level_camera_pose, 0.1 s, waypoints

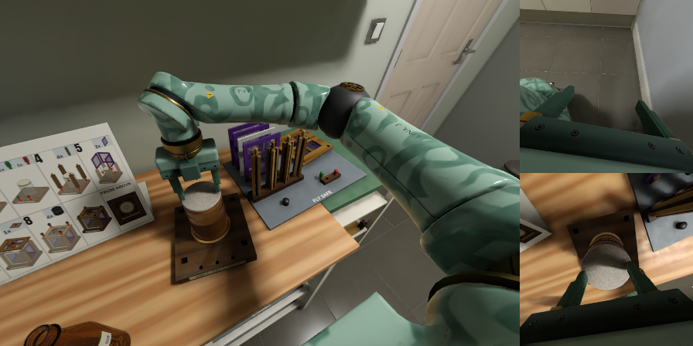R -140 349 301, 0 100 0, 95 0 30, 70. L -223 884 -387, 32 71 -63, -93 13 -34, 110. Base. Head -27 44. Camera 1352, 0 70 72, 100 0 0
R465587325500600500595500530070 L444721153532571437407513466110 B500500500 E500500

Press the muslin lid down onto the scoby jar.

R465589325500600500595500530070 L444721153532571437406512467110 E502500
